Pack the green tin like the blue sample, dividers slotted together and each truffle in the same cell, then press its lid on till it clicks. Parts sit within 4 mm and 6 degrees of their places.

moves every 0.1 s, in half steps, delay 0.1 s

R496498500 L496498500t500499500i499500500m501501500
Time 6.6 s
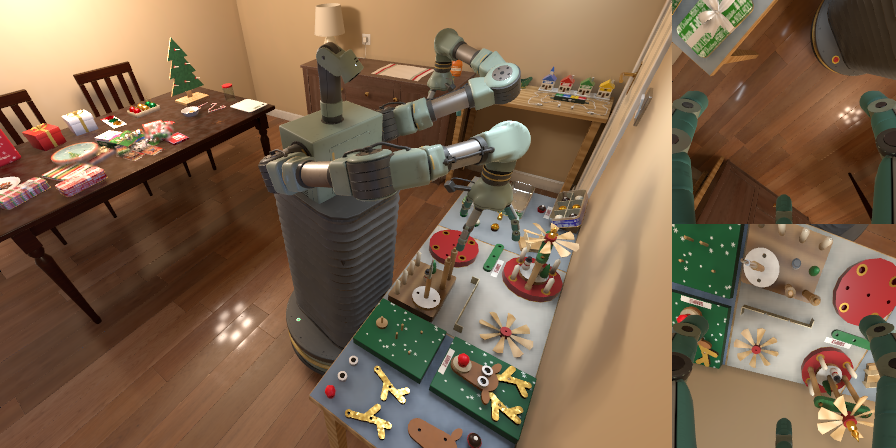C540 R580643407500600500576500565142t500418647i571541647m429541647e510590393 L589633570500600500424500435142t500582647i571459647m429459647e617589509

R486498498 L503500492500504500500t500491500i492505500m508505500
R471498493 L512504477498508501500t500488500i490506500m510506500
R443498486 L527508453498516501500t500489500i490506500m510505500
R415498476 L541514429497524503500t500492500i491505500m510505500
R388498469 L555520408497532503500t500494500i490506500m510505500
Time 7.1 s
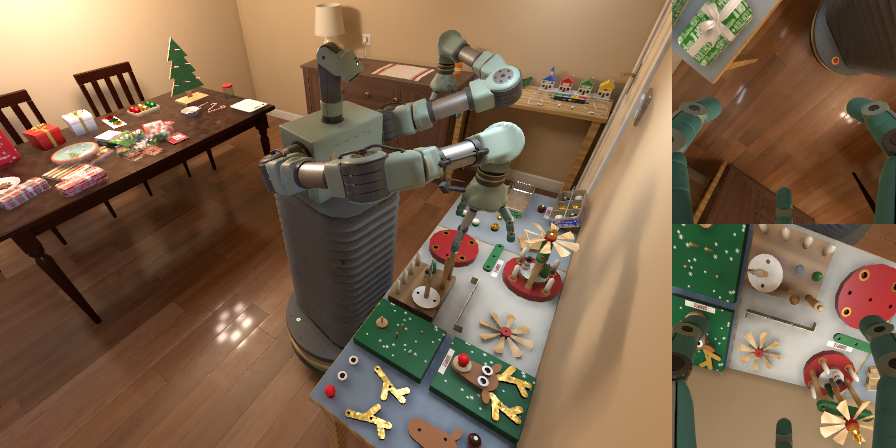C540 R575644406500600500576500565142t500418647i571541647m429541647e507590391 L592634566499600499420499439122t500569647i560466647m440465647e617590505

R373496464 L562524394498536505500t500495500i490505500m509506500
R366496463 L568526387498540505500t500495500i490505500m509506500
R364496464 L570528386496540506500t500493500i490506500m510506500
R362498465 L570528386496540506500t500492500i490506500m510506500
R362498465 L570528386496540506500t500491500i490506500m510506500
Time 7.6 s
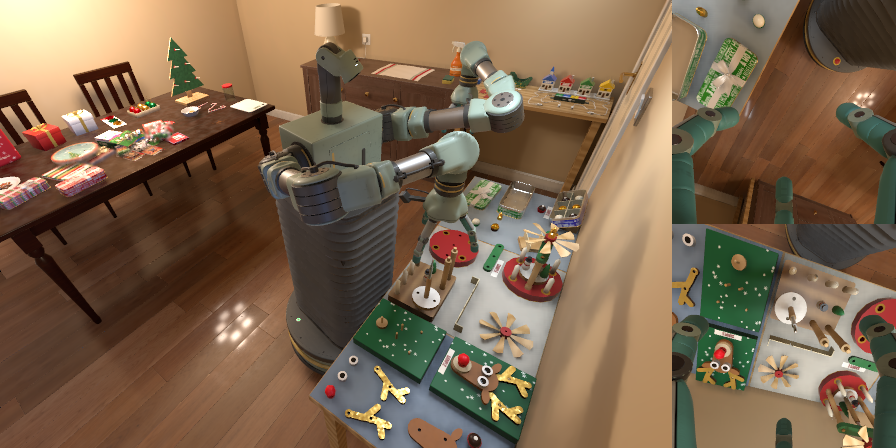C540 R550643398500600500576500565142t500418647i571541647m429541647e485590377 L606640544494600499408494462093t500559647i545474647m455474647e610598481

R362498465 L570528386498540505500t500492500i490506500m510506500
R363498462 L571526383497540503500t500492500i490506500m511506500
R364498464 L571528383497540503500t500492500i489506500m511506500
R364498464 L571528383498540505500t500489500i489506500m511506500
R364498464 L567526389498540505500t500488500i489507500m511506500
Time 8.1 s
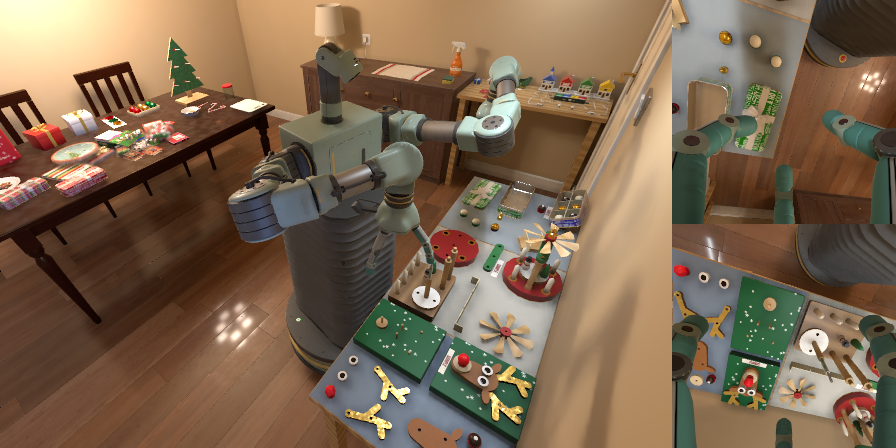C540 R522643390500600500576500565142t500418647i571541647m429541647e458591369 L621646520490599500401490489061t500546647i530483647m470483647e599607462

R364498464 L564524397498538505500t500487500i490506500m510506500
R366498463 L553520413499532503500t500487500i495503500m505503500
R366498465 L540516436499524503500t500487499i496502499m504502499
R366496465 L524510461t500498499i497502499m503502499
R365496466 L512504482498506501500t500492497i487508494m513508494
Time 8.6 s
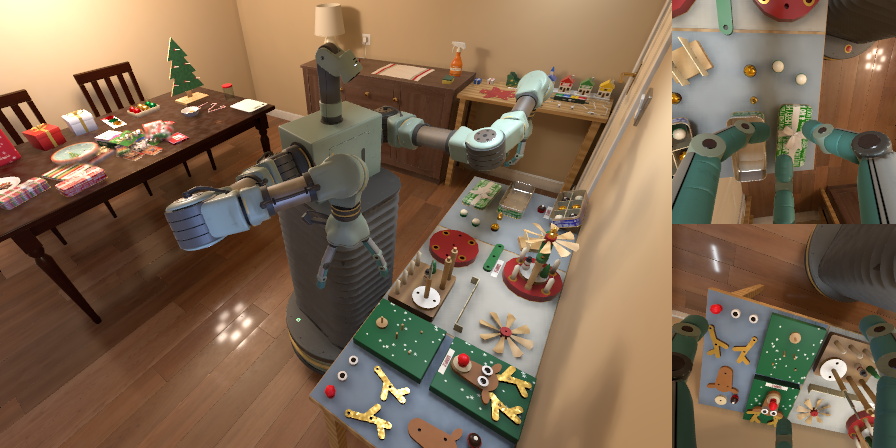C540 R495644382500600500576500565142t500418647i571541647m429541647e429595370 L632650502486599502402486512031t500526647i519489647m481489647e592613455

R365496466 Lt500496500i499500500m501500500
R365498468 Lt500497501
R372498467 Lt500498502
R379498468 Lt500493497i492505496m508505496
R401498474 Lt500498500i501500501m499500501
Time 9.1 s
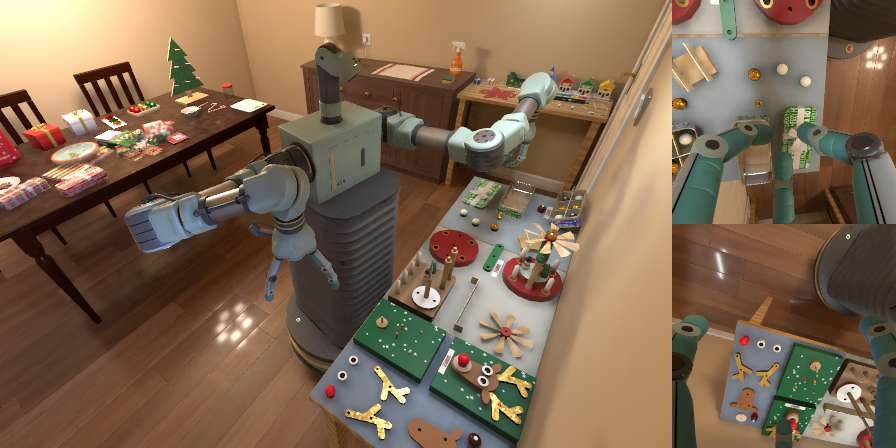C540 R468643375501600500576499565142t500418647i571541647m429541647e403604379 L633651500486599502402486514025t500522647i517490646m483490646e592613455

R426498480 L502498504i503499501m497499501
R454498490
hold
hold
hold
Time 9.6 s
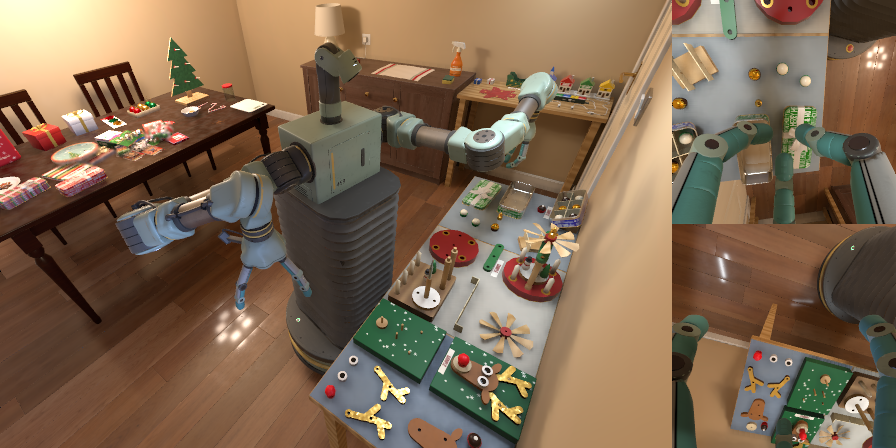C540 R455644371500600500576500565142t500418647i571541647m429541647e392611386 L633651500486599502402486514025t500521647i518490647m482490647e592613455

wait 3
R500494504 L500498504
R500492504 L500496504
hold
hold
L500498504
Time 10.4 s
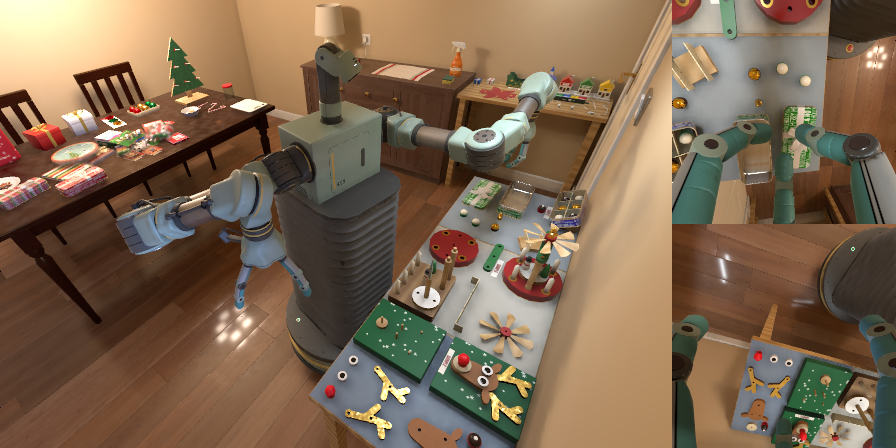C540 R455643372500600500576500565142t500418647i571541647m429541647e392611386 L633650500486599502402486514026t500521647i518490647m482490647e592613455

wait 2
E508498
E530492
E563483
E597473
E625465
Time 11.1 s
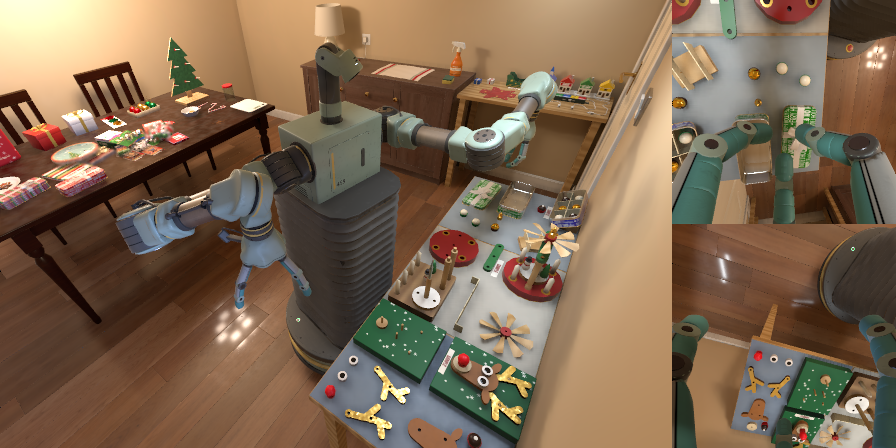C540 R455643372500600500576500565142t500418647i571541647m429541647e392611386 L633650500486599502402486514026t500521647i518490647m482490647e592613455

E639461
E638462
E622466
E591475
E555485
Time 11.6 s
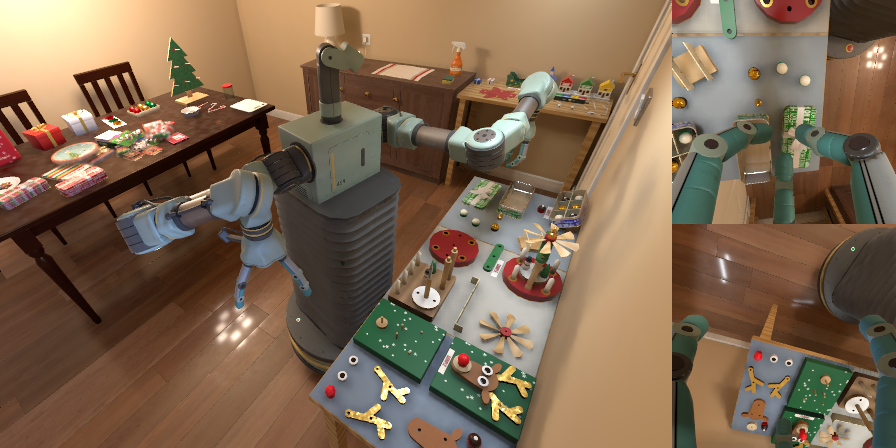C540 R455643372500600500576500565142t500418647i571541647m429541647e392611386 L633650500486599502402486514026t500521647i518490647m482490647e592613455

hold
hold
hold
hold
hold
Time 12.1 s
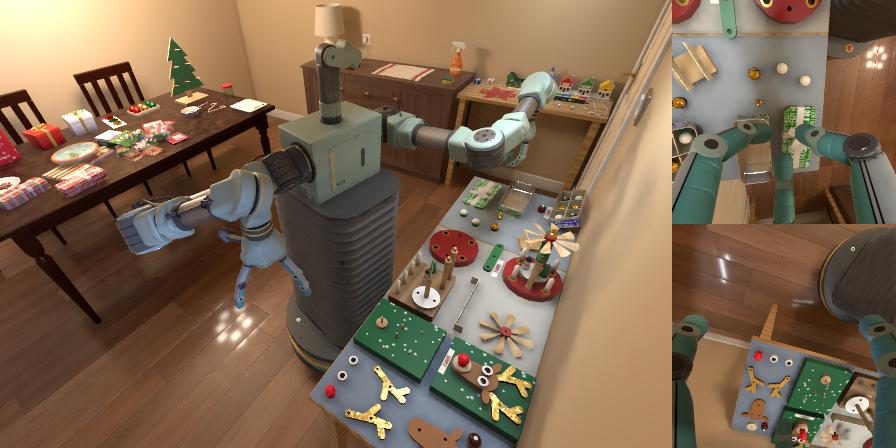C540 R455643372500600500576500565142t500418647i571541647m429541647e392611386 L633650500486599502402486514026t500521647i518490647m482490647e592613455

hold
B500499498
B503493490
B506482476
B510470460
B512460446
B514452435
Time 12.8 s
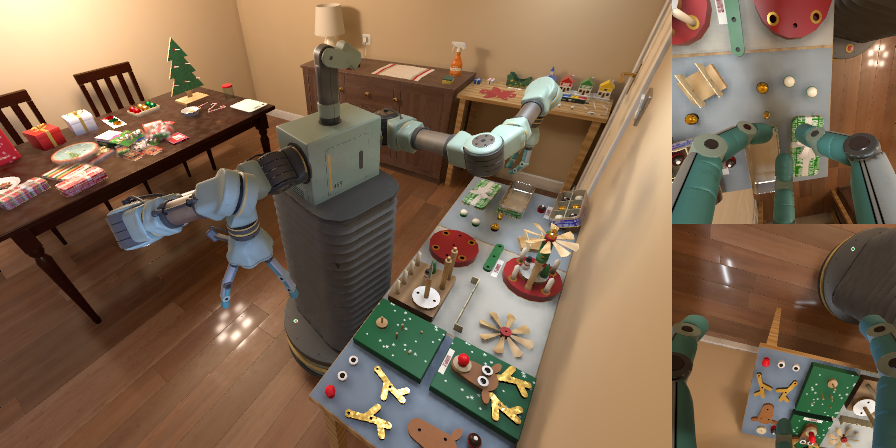C540 R446642369499600499580501560142t500418647i571541647m429541647e382611386 L631651487486599502403486520026t500521647i518490647m482490647e586613443

B515446428
B516443424
B516443424
B515446427
B513452435
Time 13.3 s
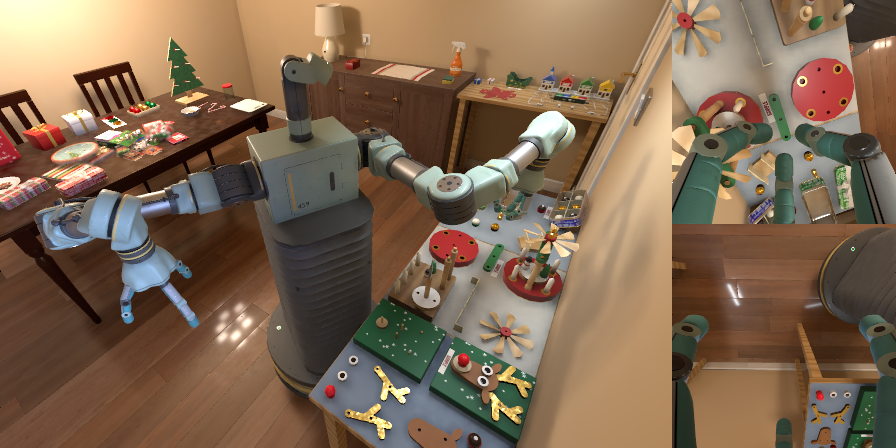C540 R396643360500600500592500538142t500418647i571541647m429541647e340611393 L605650428487599506411486543026t500521647i518490647m482490647e552613397

B512460445
B509470458
B506481473
hold
hold
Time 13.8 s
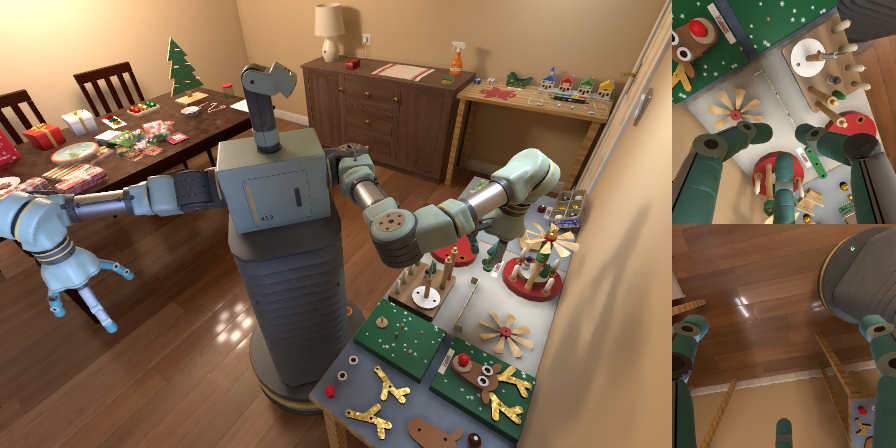C540 R361643362500600500598499521142t500418647i571541647m429541647e313611405 L579650392489599509420486559026t500521647i518490647m482490647e523613371

hold
hold
hold
hold
hold
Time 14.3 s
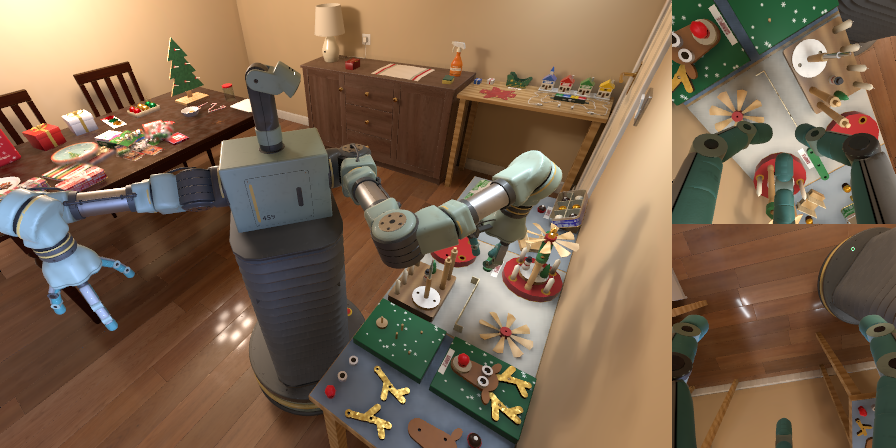C540 R362643363500600500598500521142t500418647i571541647m429541647e313611405 L580651392489599508420486559026t500521647i518490647m482490647e522613371

R502496504
hold
hold
hold
hold
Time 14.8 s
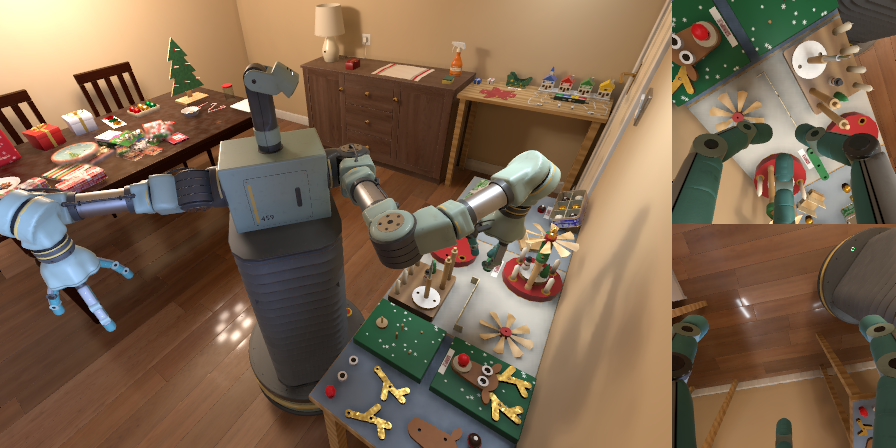C540 R362643363500600500598500521142t500418647i571541647m429541647e313611405 L579650392489599508420486559026t500521647i518490647m482490647e522613371

L500514502
L502534502e498520498
L502566502
L502590500
L502612500
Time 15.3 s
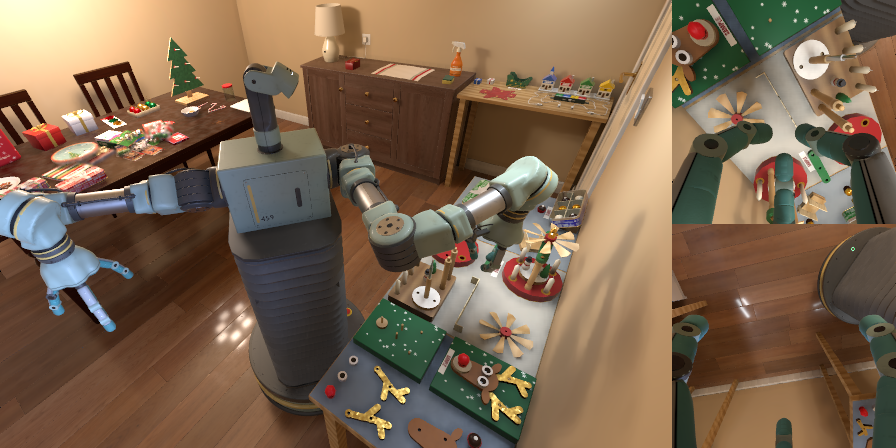C540 R362643363500600500598500521142t500418647i571541647m429541647e313611405 L579655392489599508420486559026t500521647i518490647m482490647e521616371

L502622498500502500500
L502622500
L502612500
L502588502e492576512
L502562502e492546508
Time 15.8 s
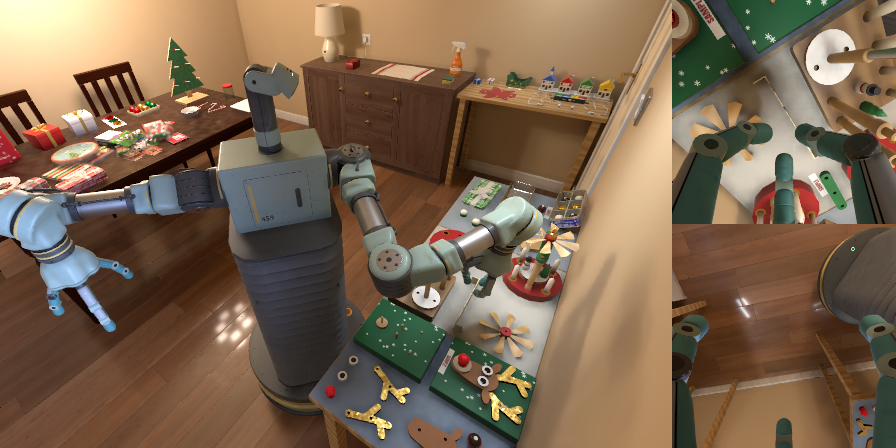C540 R362643363500600500598500521142t500418647i571541647m429541647e313611405 L579678391489599509421486559026t500521647i518490647m482490647e521638371

L500534502
L500514502
hold
hold
L507512514
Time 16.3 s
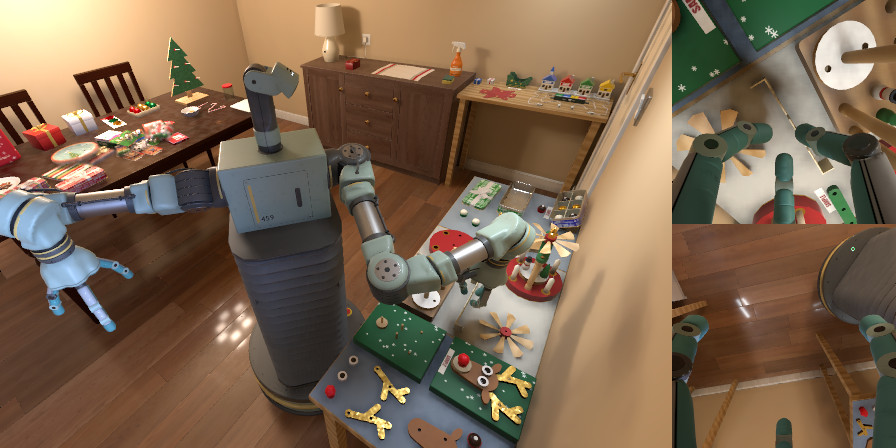C540 R362643363500600500598500521142t500418647i571541647m429541647e313611405 L579687391489599508421486559026t500521647i518490647m482490647e520644372

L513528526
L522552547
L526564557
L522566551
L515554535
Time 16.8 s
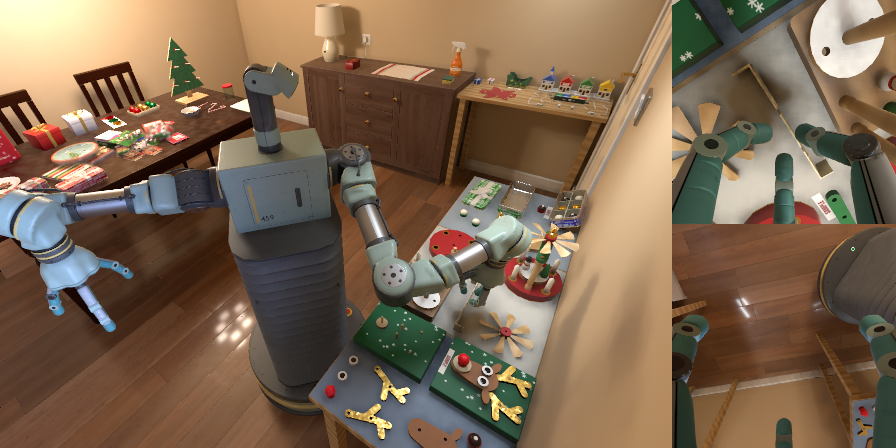C540 R362643363500600500598500521142t500418647i571541647m429541647e313611405 L583695398489599508421486559026t500521647i518490647m482490647e523650375

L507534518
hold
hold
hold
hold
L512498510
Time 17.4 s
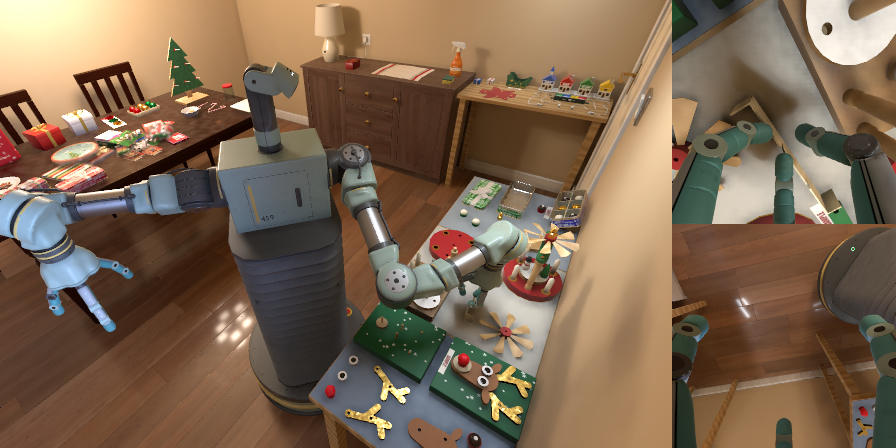C540 R362643363500600500598500521142t500418647i571541647m429541647e313611405 L584701401489599508421486559026t500521647i518490647m482490647e525657378

L523498519500502500500
L539500533
L548500542
L548500542
L539498533
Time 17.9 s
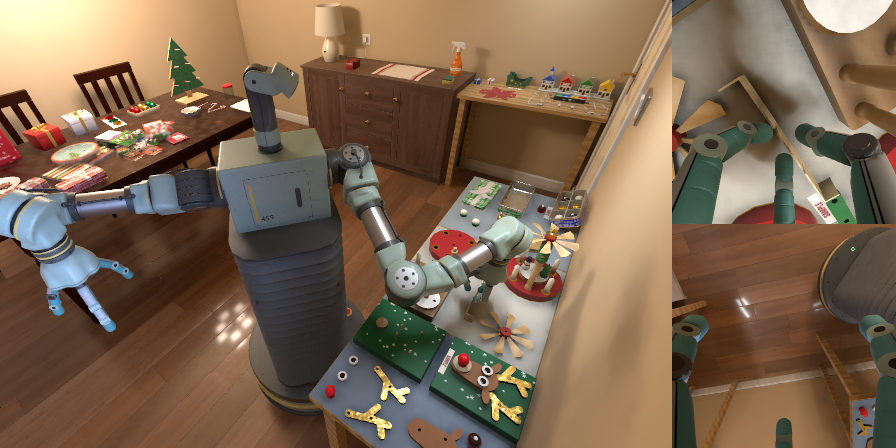C540 R362643363500600500598500521142t500418647i571541647m429541647e313611405 L590701405489599509421486560026t500521647i518490647m482490647e530657379

L523498519
hold
hold
hold
hold
L500508504
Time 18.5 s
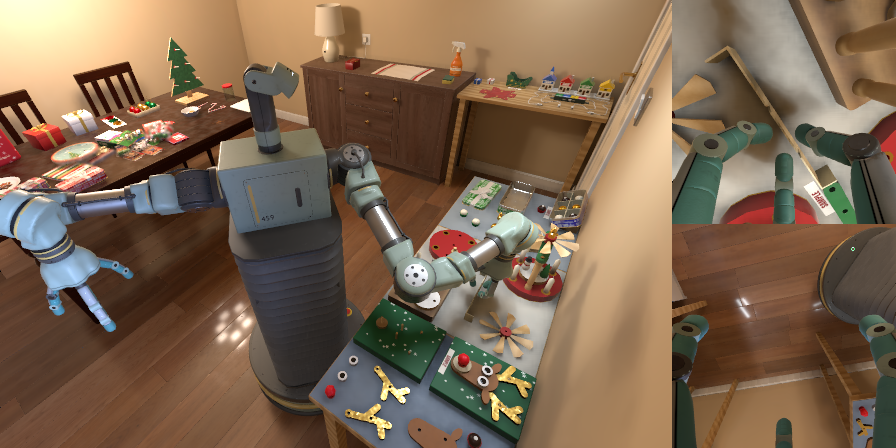C540 R362643363500600500598500521142t500418647i571541647m429541647e313611405 L594701408489599509421486560026t500521647i518490647m482490647e536657382

L500518504
L500528504
L500530502
L500528502
L500522502
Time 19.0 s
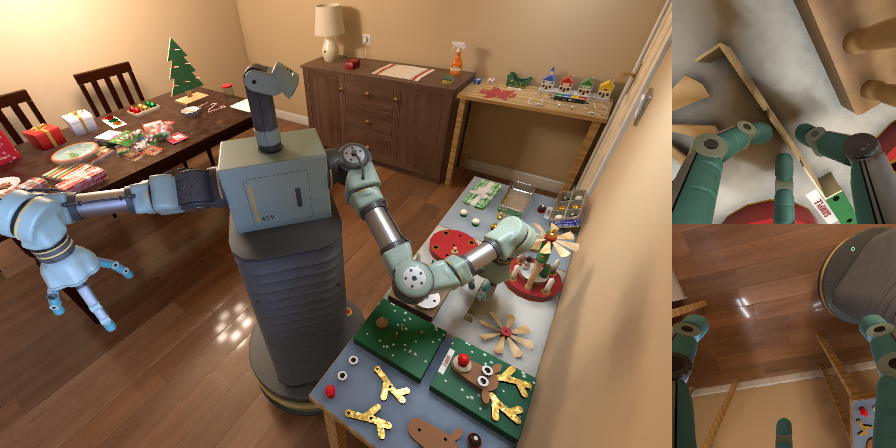C540 R362643363500600500598500521142t500418647i571541647m429541647e313611405 L594705409489599509421486560026t500521647i518490647m482490647e535661383

L500514502
hold
hold
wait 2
Lt500495500i496502500m504502500
hold
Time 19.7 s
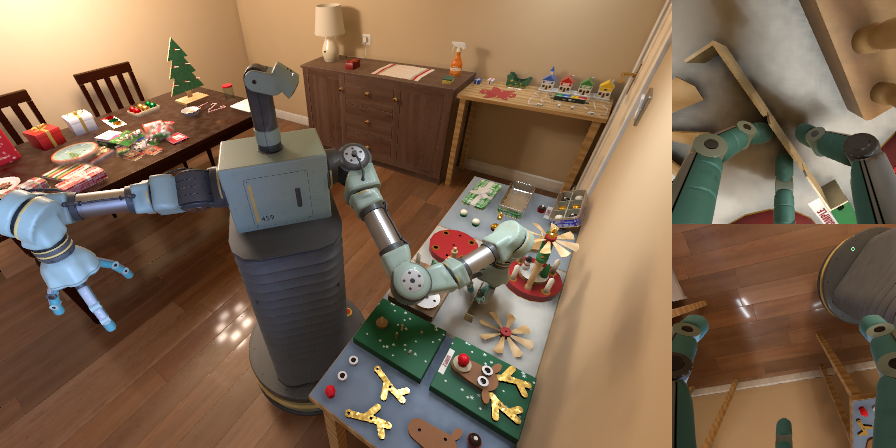C540 R362643363500600500598500521142t500418647i571541647m429541647e313611405 L593708409489599509421486560026t500521647i518490647m482490647e535664384

Lt500495500i495502500m504502500
Lt500495500i495503500m505503500
Lt500495500i495503500
Lt500495500i495503500m505503500
Lt500495500i495503500m505503500
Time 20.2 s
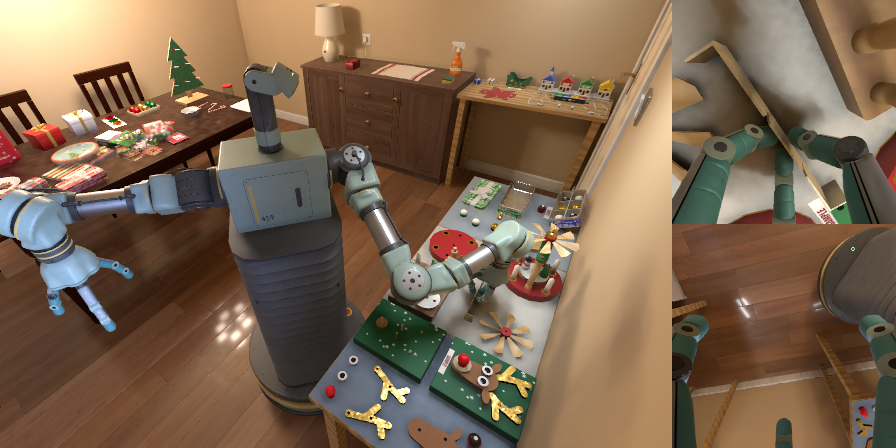C540 R362643363500600500598500521142t500418647i571541647m429541647e313611405 L593708409489599509421486560011t500513647i512493647m488493647e535664384

Lt500495500i495503500m505503500
Lt500500499i495503499m505503499
Lt500497499i498502499m502502499
Lt500494497i494504496m506504496
Lt500490496i491506494m509506494
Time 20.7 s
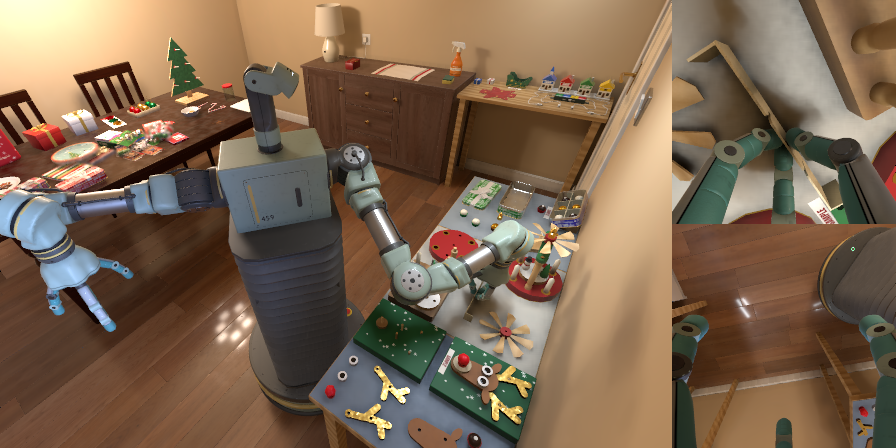C540 R362643363500600500598500521142t500418647i571541647m429541647e313611405 L593708409489599509421486560003t500511647i507495648m492495647e535664384

Lt500490495i490507493m510506493
Lm509506494
Li491506494
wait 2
L500482502
L500462502
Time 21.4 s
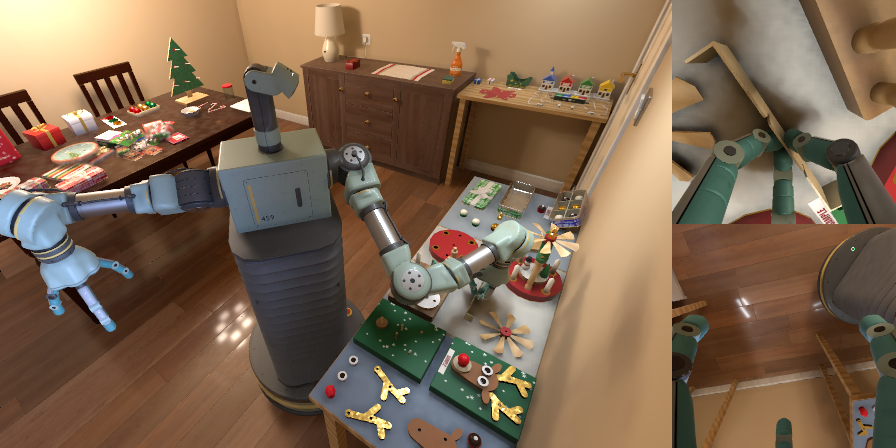C540 R362643363500600500598500521142t500418647i571541647m429541647e313611405 L593708409489599509421486560000t500509647i506495646m494495646e535664384

L502428502
L502402502
L502380502
L500370502
L500364502
